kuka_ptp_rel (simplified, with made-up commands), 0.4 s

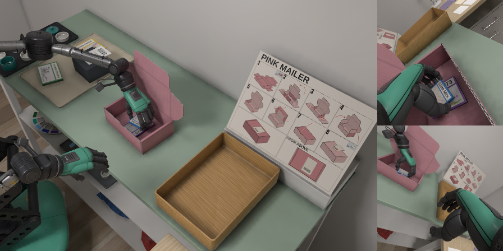R joints 115 110 -92 131 93 -50 3, 438 -349 1003, 24 9 -97, 91 32 25, 50, tips 15 14 125, 21 79 125, 4 79 125, -12 80 121, -28 82 109. L joints 85 12 -76 57 89 -57 -26, 628 -58 840, -4 -3 -100, -43 90 -1, 56, tips 15 -10 124, 21 -83 125, 4 -79 125, -13 -76 122, -28 -77 109. Torso joints 198. Base. Camera 508 -1064 1947, 20 63 -75, 95 -31 0

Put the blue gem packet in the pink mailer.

R: PTP_REL {A1 -0.01, A2 -0.05, A3 -0.02, A4 -0.05, A5 -0.01, A6 0.01, A7 0.00}
R: GRIP(50.1)
L: PTP_REL {A1 -0.96, A2 -0.34, A3 0.23, A4 -1.04, A5 0.12, A6 0.26, A7 -1.63}
L: GRIP(40.8)
L: SET_thumb({thumb_x -0.4, thumb_y 8.7, thumb_z 1.5})
L: SET_index({index_x 0.8, index_y -4.9, index_z 0.7})
L: SET_middle({middle_x 0.4, middle_y -2.5, middle_z 0.8})
L: SET_little({little_x 0.0, little_y -1.1, little_z 0.0})
